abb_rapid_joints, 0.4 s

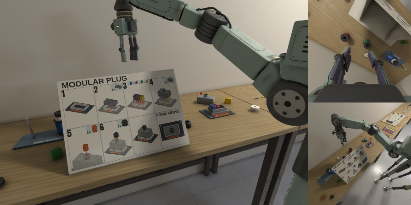R joints -4 120 -83 54 -68 112 30, 710 334 310, -1 0 -100, -55 84 0, 50. Torso joints 610. Base. Camera -11 451 390, 88 -27 -38, -31 -95 -5
MoveAbsJ [-3.8,119.6,-83.4,53.7,-68.4,112.2,30.2], vmax, fine, tool0;
g_MoveTo 49.6;
Set_torso [610.4];
Set_base [0.0,0.0,0.0];

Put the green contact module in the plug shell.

MoveAbsJ [-3.9,119.6,-83.5,53.7,-68.4,112.1,30.5], vmax, fine, tool0;
Set_base [-5.8,9.4,0.0];
